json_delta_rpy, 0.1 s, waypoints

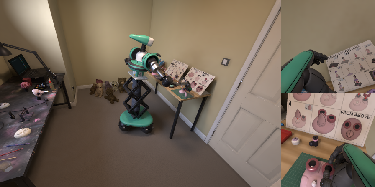R 547 -363 43, 5 51 -86, 100 -9 0, 9, tips 19 30 106, 18 64 107, 6 43 74, -10 40 66, -21 39 60. L 488 307 316, 64 -23 -74, -77 -9 -63, 96, tips 15 12 123, 21 -106 124, 4 -106 125, -13 -107 122, -28 -104 102. Base. Camera -688 -1365 782, 41 76 -50, 90 -44 6

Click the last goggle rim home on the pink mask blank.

{"right": {"position": {"x": -1.5, "y": 0.4, "z": 4.2}, "rotation": {"roll": -0.2, "pitch": 0.4, "yaw": -0.2}, "grip": 0.10, "thumb": {"thumb_x": -3.8, "thumb_y": -1.3, "thumb_z": 1.2}, "index": {"index_x": -0.5, "index_y": 1.1, "index_z": 2.1}, "middle": {"middle_x": 0.0, "middle_y": 0.0, "middle_z": 0.1}, "ring": {"ring_x": -0.1, "ring_y": -0.8, "ring_z": -0.4}, "little": {"little_x": 0.1, "little_y": 0.1, "little_z": -1.3}}, "left": {"position": {"x": 1.7, "y": -1.3, "z": 1.1}, "rotation": {"roll": 0.1, "pitch": 0.0, "yaw": 0.0}, "thumb": {"thumb_x": 0.0, "thumb_y": -0.1, "thumb_z": 0.0}}, "base": {"forward": 0.2, "left": 0.2, "turn_left": 0.0}}
